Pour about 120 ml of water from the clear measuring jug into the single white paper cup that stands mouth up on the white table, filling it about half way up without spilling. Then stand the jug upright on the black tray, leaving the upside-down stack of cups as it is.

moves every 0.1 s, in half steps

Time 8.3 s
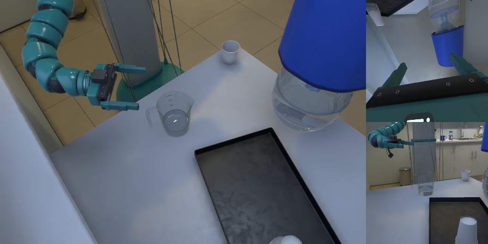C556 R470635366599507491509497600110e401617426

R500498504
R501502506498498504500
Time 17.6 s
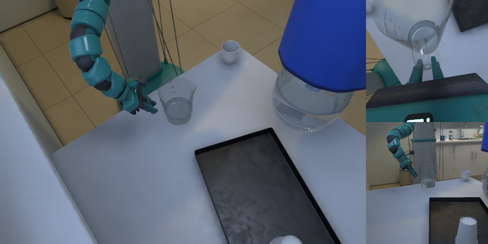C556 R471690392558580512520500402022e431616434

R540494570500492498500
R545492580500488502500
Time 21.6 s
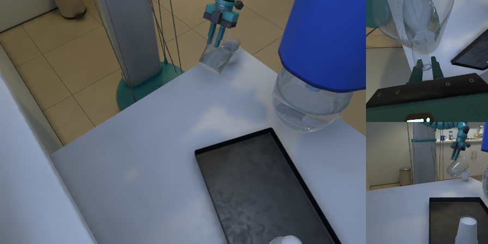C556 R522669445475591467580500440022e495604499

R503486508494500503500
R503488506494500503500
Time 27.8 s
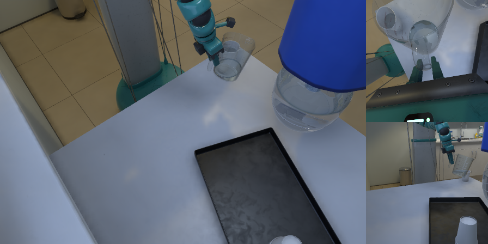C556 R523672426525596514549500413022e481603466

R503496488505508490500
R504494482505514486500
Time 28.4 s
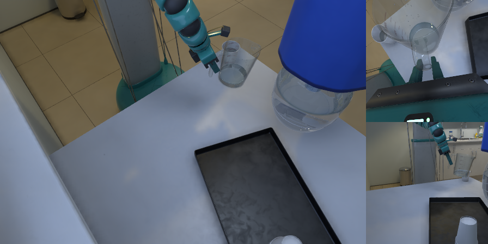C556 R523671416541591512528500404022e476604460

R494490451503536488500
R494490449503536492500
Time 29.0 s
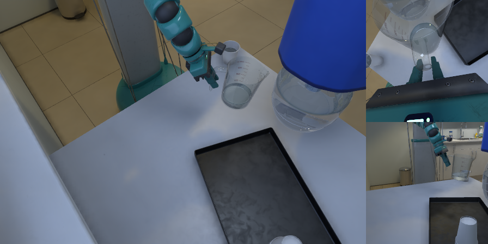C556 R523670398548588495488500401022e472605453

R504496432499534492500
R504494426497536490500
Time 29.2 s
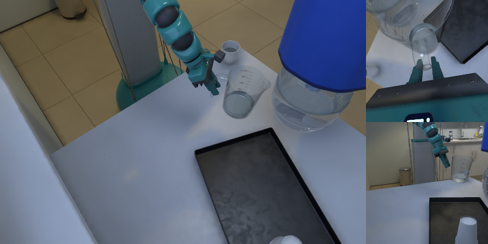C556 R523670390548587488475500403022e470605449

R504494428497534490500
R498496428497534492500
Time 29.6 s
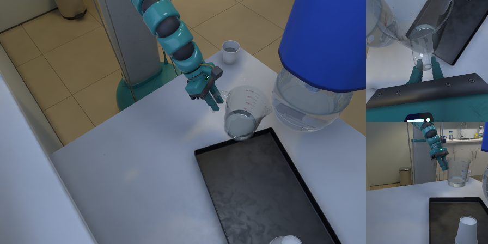C556 R523671374547584474450501413022e466605440

R496492431497534494500
R494490431495534494500
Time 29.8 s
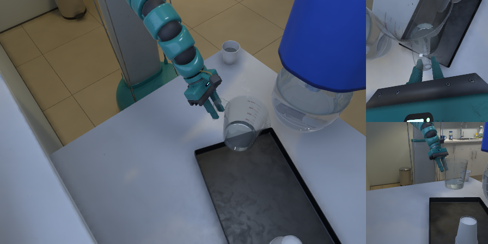C556 R523671366545583467440501420022e465604435

R495494441494536496500
R495492443494536497500
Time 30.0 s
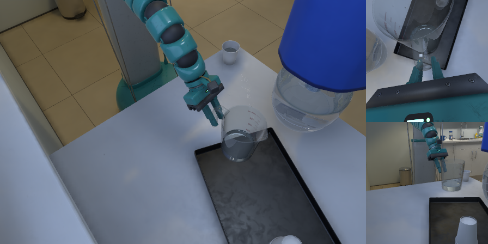C556 R522671360540582460429501430022e465604431

R496496455496532498500
R495492459496530496500
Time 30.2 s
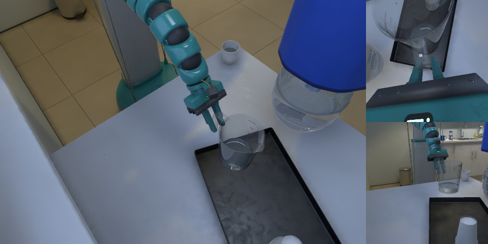C556 R521671355536582455421501438022e467603428

R494494471498526498500
R496490478496522498500
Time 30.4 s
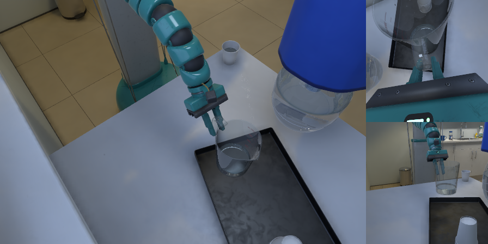C556 R521671352531582452416501446022e468602426

R497490484496516498500
R501494492496510498500
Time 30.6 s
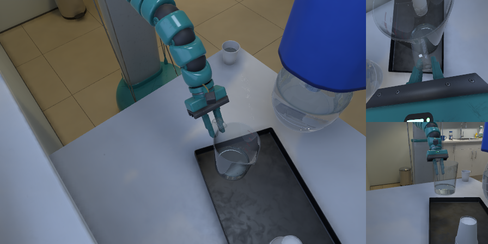C556 R520670350529582450413501451022e470602426

hold
R500496502498500500500
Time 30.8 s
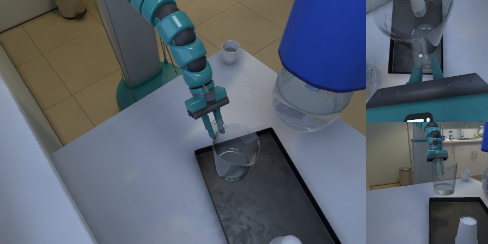C556 R520670349529581450412501452022e470602426

hold
R500494504496500500500
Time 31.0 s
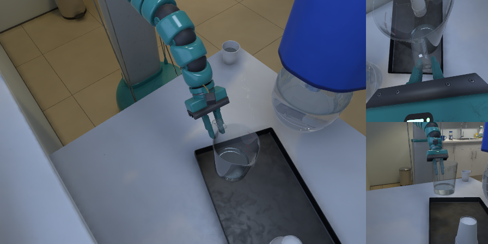C556 R520670349529582450412501452022e470602425

R502496504
hold
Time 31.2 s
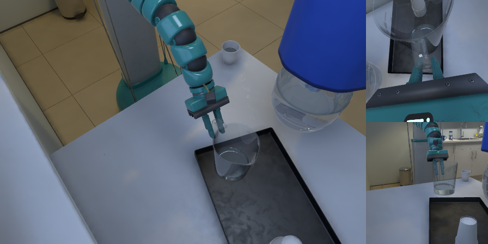C556 R520670350529581449412501452022e470602426

hold
hold
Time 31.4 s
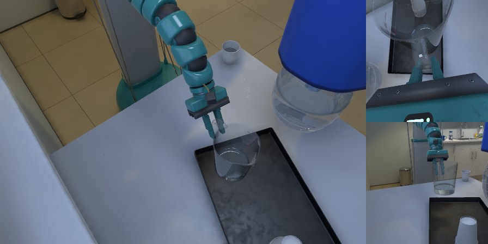C556 R520670349528581449412500452022e470602426

R500502504e498504496
R500516504e498518496
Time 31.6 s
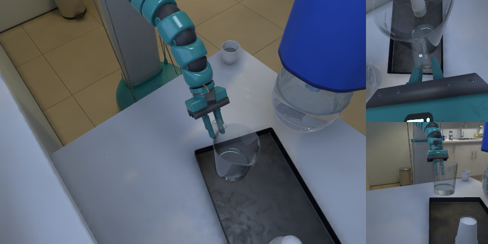C556 R520671350529581449412500452022e470602426

R500532502e500534496
R498544502e501540494
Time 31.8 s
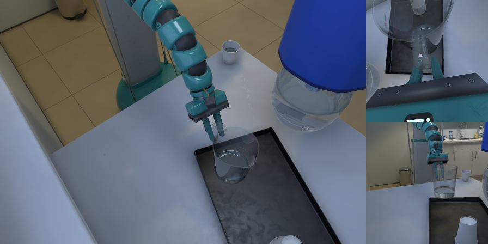C556 R520676349528581449412500452022e470605426

R500538502e500536496
R502530504e500532498
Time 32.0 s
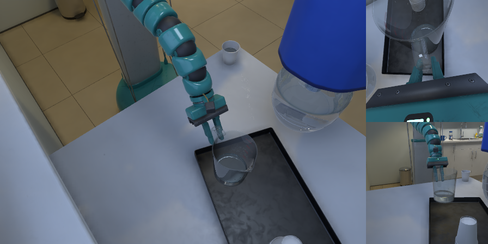C556 R520681350529581449412500452022e470609425

R500520502e500532500
R498524502e498534498
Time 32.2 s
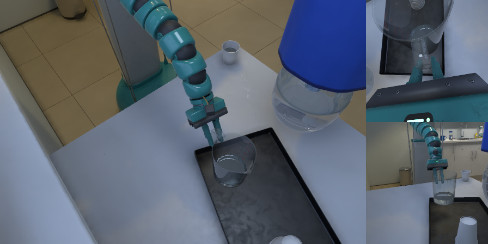C556 R520683350528581449412500452022e470612425

R502530502e500536498
R502532502e500538498
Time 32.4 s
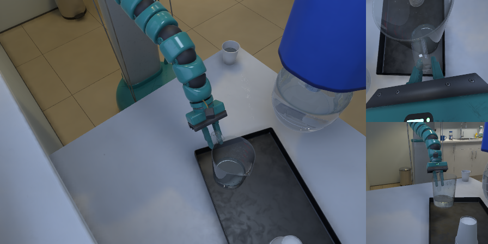C556 R520688350528581449412500452022e470616425

R502530502e500540500
R500532502e500542500
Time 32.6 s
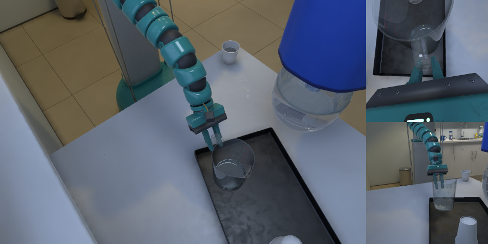C556 R520691350528581449412500452022e470620425

R500532502e500540500
R500528502e500538500
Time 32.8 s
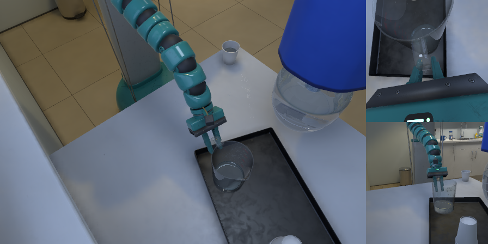C556 R520695349528581449412500452022e470624425

R500530504e500538500
R500526504e500536502
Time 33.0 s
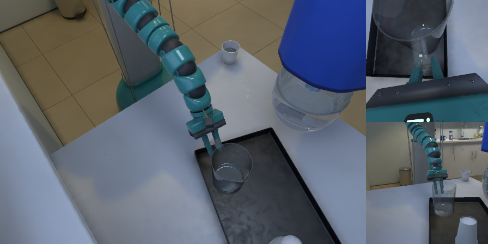C556 R520699350528581449412500452022e470628425

R502514502e502532504
R502500502e500516500
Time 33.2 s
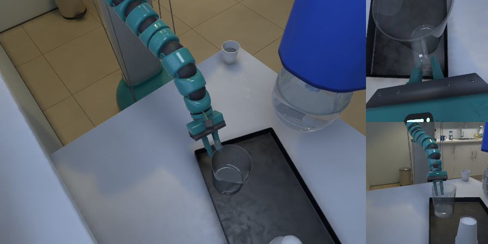C556 R520700349528581449412500452022e470631426

Re500506498
hold
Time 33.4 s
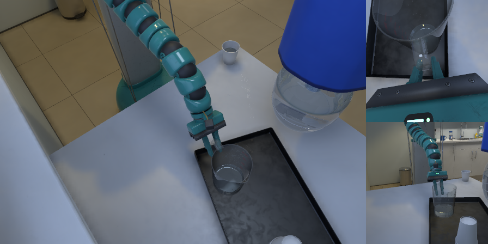C556 R521700349529581449412500452022e470631426

hold
hold
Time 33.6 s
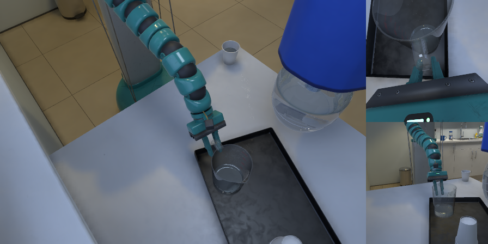C556 R520700350528581449412500452022e470631426

R500498502
R500500502
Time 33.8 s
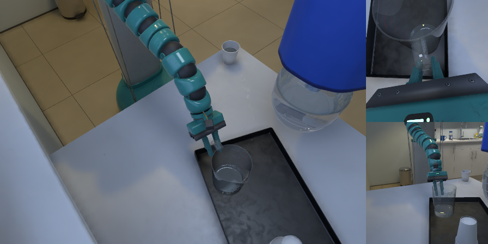C556 R520700349528581449412500452022e470631426

R500500502
R500500502
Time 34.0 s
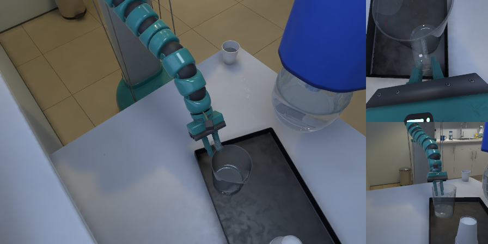C556 R520701349529581449412500452022e470631425

R500502502
R500496504
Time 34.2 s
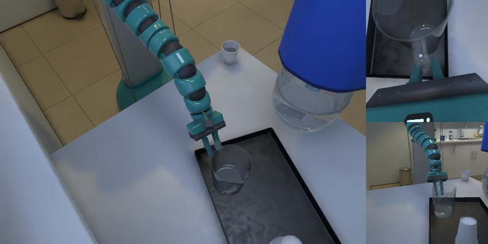C556 R520701349529581449412500452022e470632425

hold
hold
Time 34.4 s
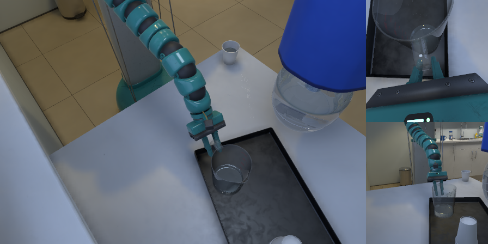C556 R520701350528581449412500452022e470632426

hold
hold
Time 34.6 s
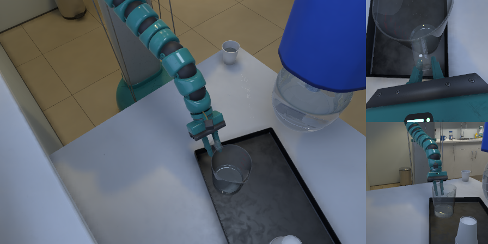C556 R520701350528581449412500452022e470632426

hold
R500498500500500500524
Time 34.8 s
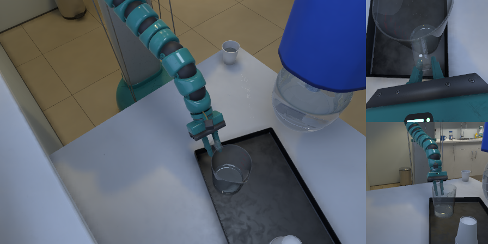C556 R520701350528581449412500452022e470632426

hold
R500498502
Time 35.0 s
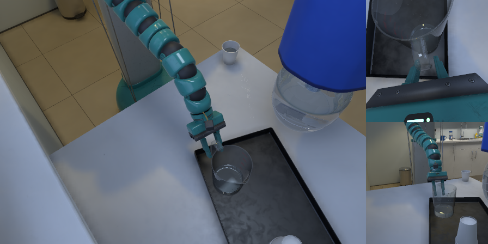C556 R520701349528582449412500452044e470631425

hold
R500496502498500500500
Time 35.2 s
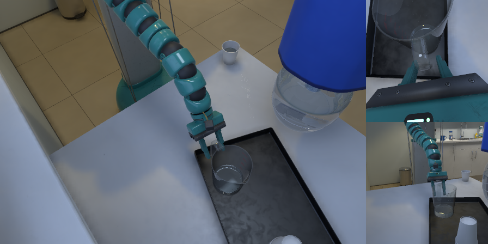C556 R520701349528581449412500452046e470631425

hold
R499496506
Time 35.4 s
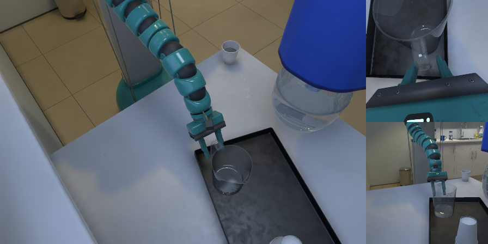C556 R520700349528581449412500452046e470631425

R497488510
R492476517
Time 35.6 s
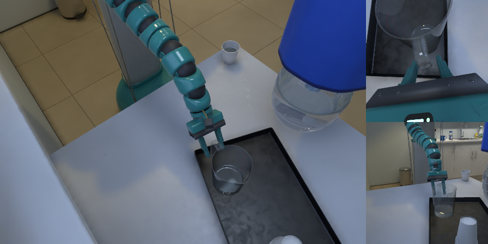C556 R520699351529581449413500452046e470632427

R488460525
R485444535
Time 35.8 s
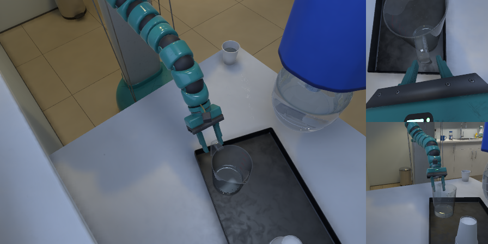C556 R518694354529581449413501451046e470634432

R478434544
R476432544
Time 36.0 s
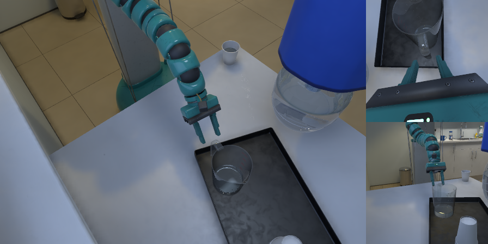C556 R516687358529581449413501451046e471635439

R479438538e519484554
R485450533
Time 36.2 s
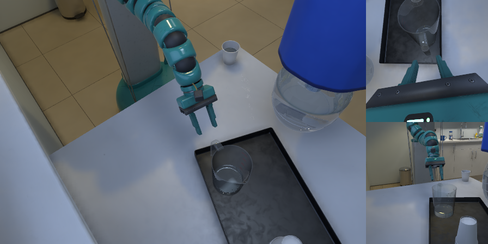C556 R513681362529581449413501452046e473634446

R490464521
R495478514
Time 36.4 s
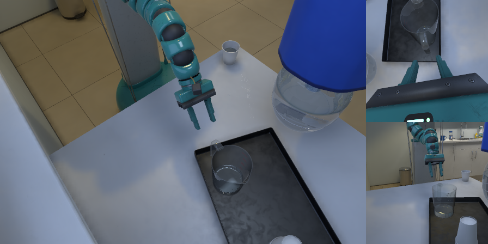C556 R512678364529581449413501451046e474632448

hold
R500496504
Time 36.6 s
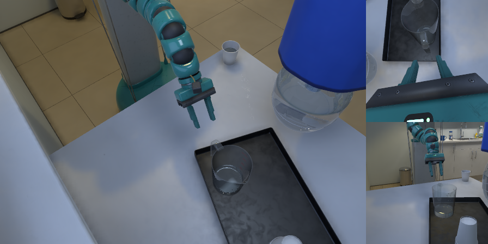C556 R512677364529581449413500451046e475632449

hold
hold
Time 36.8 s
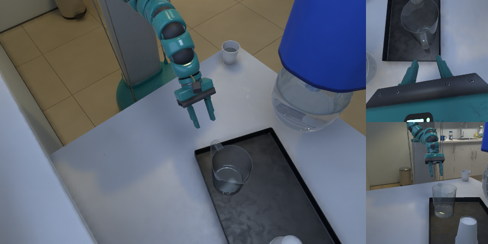C556 R512677364529581449413500452046e475632449

hold
hold
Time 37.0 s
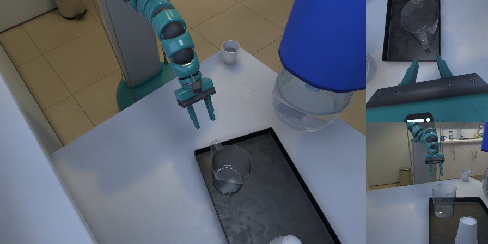C556 R512677364529581449413500452046e475632449

hold
hold
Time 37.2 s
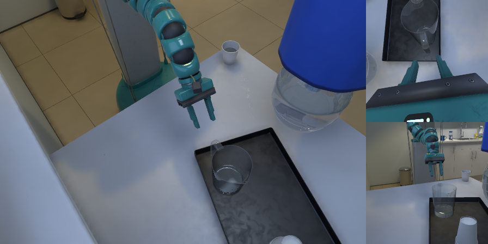C556 R512677364528581449412500452046e475632449

hold
hold
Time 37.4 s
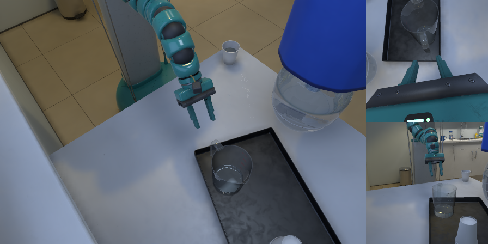C556 R512677364528581449412500452046e475632449

hold
hold
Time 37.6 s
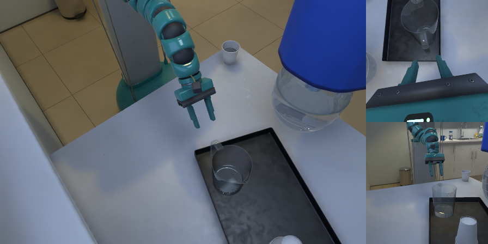C556 R512677364528581449412500452046e475632449

hold
hold
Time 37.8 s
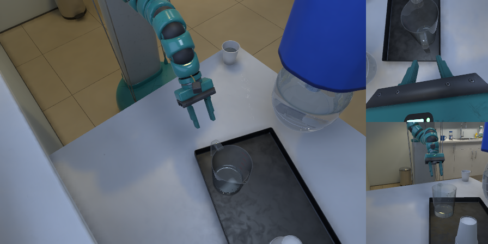C556 R512677364528581449412500452046e475632449

hold
